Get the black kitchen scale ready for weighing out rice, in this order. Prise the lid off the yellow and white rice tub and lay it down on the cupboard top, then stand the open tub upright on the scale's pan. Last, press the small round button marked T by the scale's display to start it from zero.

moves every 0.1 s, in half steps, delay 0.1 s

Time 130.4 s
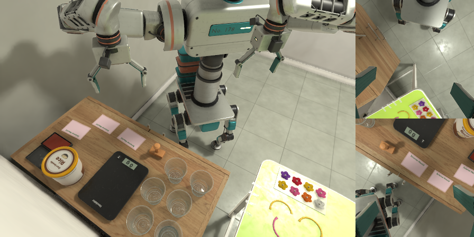C552 R455623378500600500403500476144e406592437 L579622402500600500597500524144e659574422

hold
R493504493498500500500 L498502498502498502500
R480510485494500499500 L491504495503492506500
R459520465488502498500 L482508488506484513500
R437532448479504495500 L471514482511476521500
R418540430473504495500 L464516474514470526500
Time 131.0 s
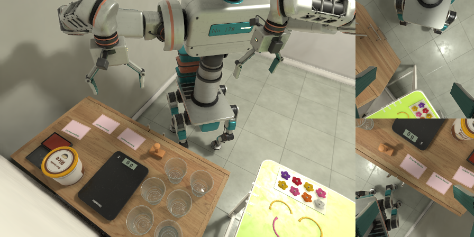C552 R453624376501600497403500476144e405595437 L578622402498600501596502527144e659576421

R409546421469504494500e492628503 L460520471516466530500
R402550414467504494500e497618508 L458520471514464532500
R398550415467506494500e498600518 L458522471515464534500
R394552413465506497500e499586526 L458520471515462534500
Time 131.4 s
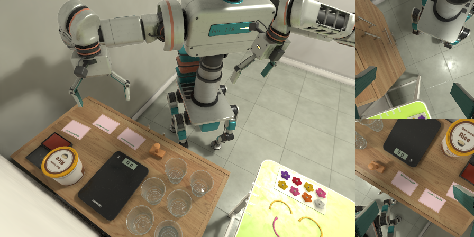C552 R440630365505598482402501478144e404613438 L572625398482598507589513543144e660586418

R392550414465508497500e501574526 L458520469517462534500
R392550414463506497500e505576524 L458520469517462534500
R394550413463506495500 L458520469517462534500
R398548415465506495500 L460520469514464532500
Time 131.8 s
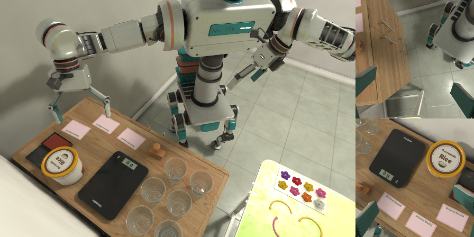C552 R424638352507594465402500481144e404625441 L566628394463593510575523562144e662599416

R400546416465506495500 L460518469514464532500
R414540429471506496500 L464516474514470528500
R432532444475504497500 L471514480511476523500
R457520461 L482510484506484515500
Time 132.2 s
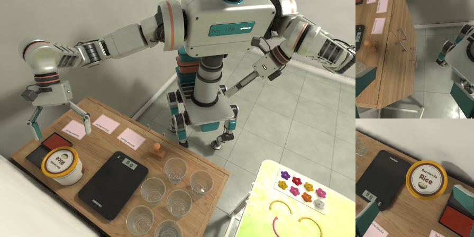C552 R409645339509586450401501483144e406636442 L559631389447584508558529576144e663612415

R475512479490502501500
R489504489494502501500 L496502497
R496502497
hold
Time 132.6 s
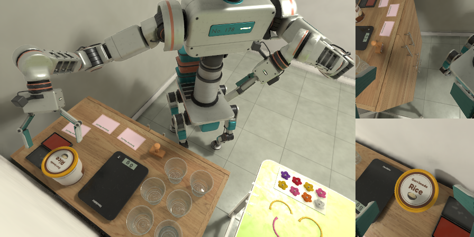C552 R403648335509582444401500484144e407640442 L557632387441580507550530581144e663618416

hold
R501510494
R502522486
R503536475
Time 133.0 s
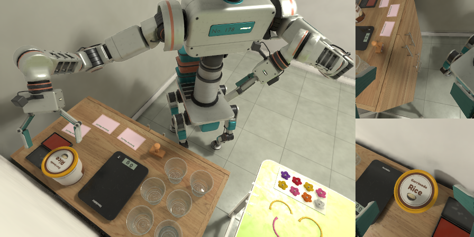C552 R403648334509582443401500485144e407640442 L557632387441580507550530581144e663618416

R504544467
R505548465
R505550465
R504544467
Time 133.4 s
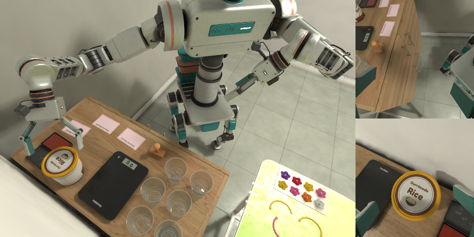C552 R404654330509582443401500485144e409642440 L557632387441580507550530581144e663618416

R505538473
R502526482
hold
hold
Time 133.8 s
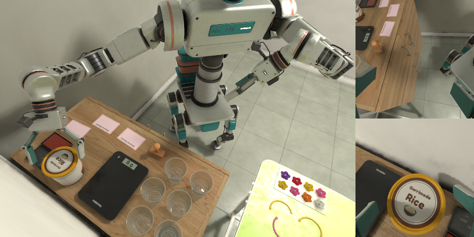C552 R404660326509582443401500485144e410644438 L557632387441580507550530581144e663618416

R500502500500500500469
hold
hold
hold
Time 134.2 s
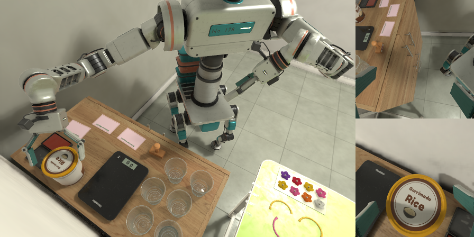C552 R404661325509582443401500485142e410644437 L557632387441580507550530581144e663618416

hold
hold
hold
R500500500500500500496
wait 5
Le504490501
Le515468504
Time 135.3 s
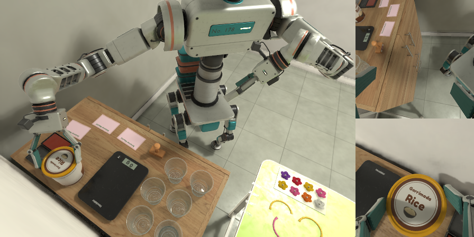C552 R404661325509582443401500485117e410644437 L557632387441580507550530581144e663618416

Le523444509
Le528426512
Le528418514
Le526414517
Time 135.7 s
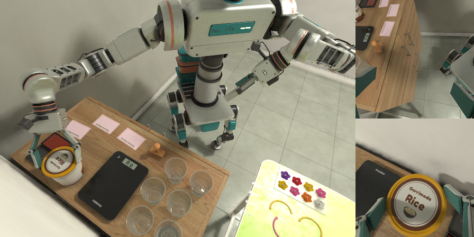C552 R404661325509582443401500485117e410644438 L557632387441580507550530581144e666611417

R502498500 L500500500e520414517
R508484501500496500500 L493502495503496504500e512440513
R517464504500492500500 L484504488505490507500
R531432508500484500500 L469510478508484515500
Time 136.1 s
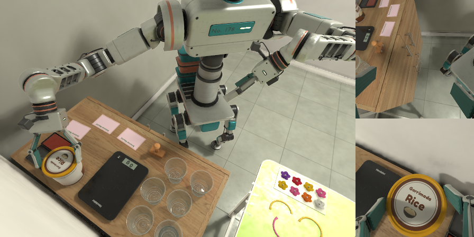C552 R405660325509582443401500484117e410644437 L556632387440580506549530582144e669598419

R550402514500476500500 L453516468511476521500
R569384519500468500500 L440520462512470527500
R586378525500460500500 L434522456514466530500
R605388528500456500500e486428488 L431522455514464532500
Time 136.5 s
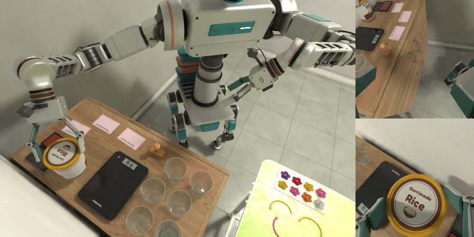C552 R413646327516582445404500472117e408636436 L549635382432573503536530588144e668602418

R619402533500452500500 L431524453514464532500
R634424537500450500500 L429524453514464532500
R642444540500448498500 L429522453514464532500
R649466543500448498500 L429522453514464532500
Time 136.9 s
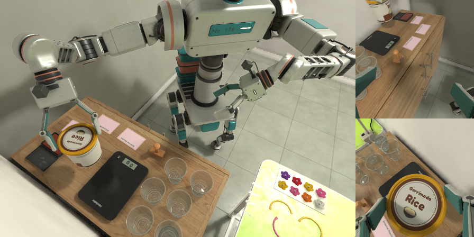C552 R431631332529582451414499449117e406625435 L539638375421561494514526596144e665613416

R653482544500448498500e502472486 L429522453514464532500
R655492544500448498500e506480481 L429524451514464532500
R657496544500448498500e514496466 L429522451514464532500
R657498544500450498500 L421520450514464532500
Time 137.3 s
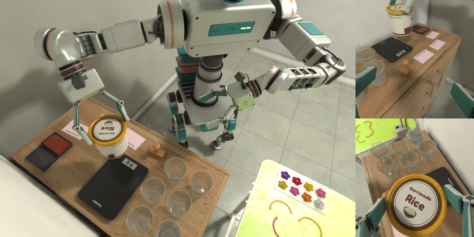C552 R454628339541582460431499428117e406619433 L528642367414548483491519598144e659624415

R657500542500454498500 L411516449514464532500
R655500540500460498500 L394512444514464532500
R650498539500466498500 L381504441512466531500
R630498535500474498500 L373500442509470525500
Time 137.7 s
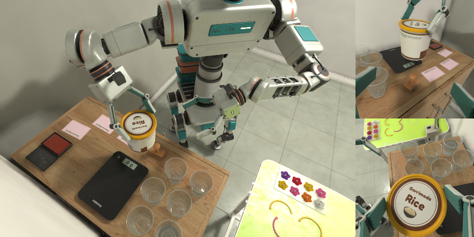C552 R478628345549582471450500414117e410622425 L514644359411535470471507595144e649633414

R600498527500480498500 L374498444507478519500
R565498518 L391500452
L414500461e405484497
L446500475e441476496
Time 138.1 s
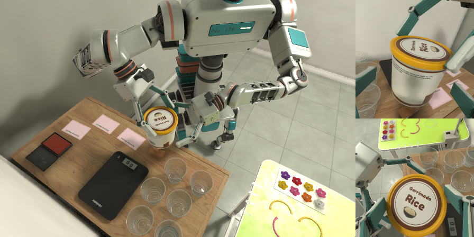C552 R493628349552582476459500409117e416626416 L495644351412528462461500592144e629639414

hold
hold
hold
R500500500
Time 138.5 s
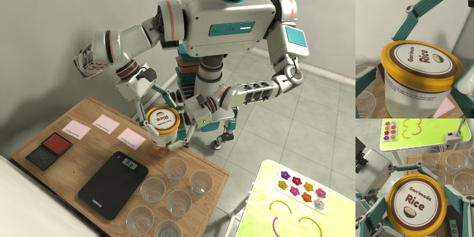C552 R494628349552582477459500409117e416627415 L490644349412527461460500592144e622636413

hold
L500500500500500500460
L500500500500500500460
L500500500500500500460
hold
L500500500500500500468
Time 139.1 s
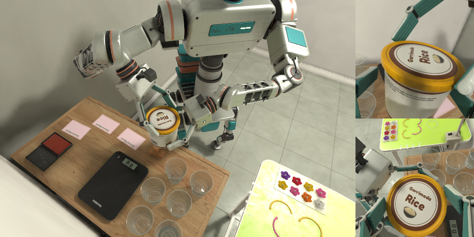C552 R494628349552582477459500409117e416627415 L490644349412527461460500592129e622636413

hold
hold
R500490502
R500480502
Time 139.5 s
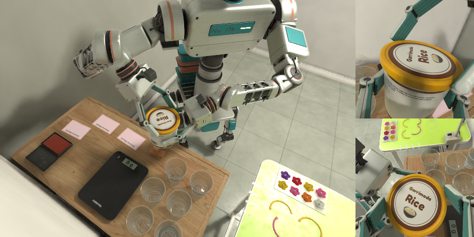C552 R494628349552582476459500409117e416627415 L490644349412527461460500592101e622636413

R500464502
R498454500
R474454499500502500500
R440460502500506500500
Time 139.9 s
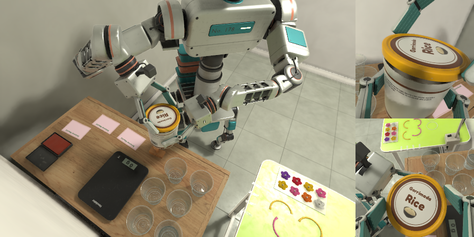C552 R494624349552582477459500409117e417625413 L490645349412527461460500592101e622636413

R400476503500510500500
R372492505500514500500
R372508507500514500500
R388516507500512502500e437414621
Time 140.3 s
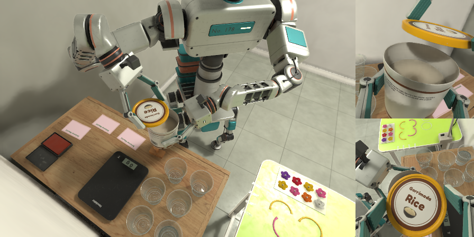C552 R482619350552582475456500410117e412620420 L490644349412527461460500592101e622636413

R406518504500510502500e451374630
R412522504500512502500e464358626 L500498500
R402536503500516500500e478368624
R387554503498522500500e489398612
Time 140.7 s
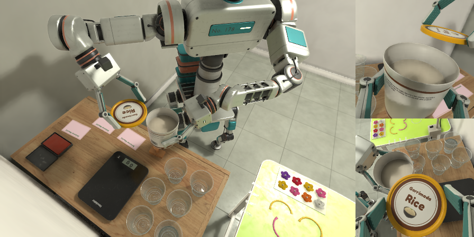C552 R465622351550582472450500413117e403605439 L490644349412527461460500592101e622636413

R375574502498524500500e495428598
R374588505500526500500e497454583
R378596506500526500500e499472565
R384602505500526500500e499486551
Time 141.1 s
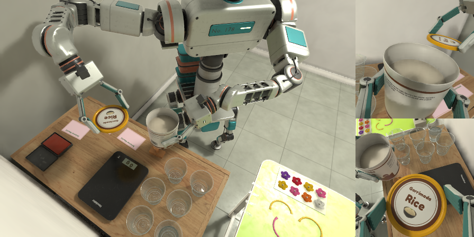C552 R448632351547582466441500419117e402591455 L490644349412527461460500592101e622636413

R394612506500526502500e499494536
R408622506500524502500e497504525
R428632504500522502500e496514515
R444640503500520502500
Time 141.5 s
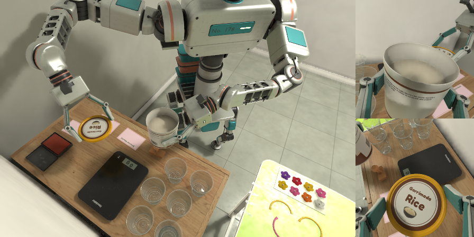C552 R432649351542582460431500428117e402590462 L490644349412527461460500592101e622636413

R462644503500518502500
R474642501500514502500
R482624502500512502500
R488602504
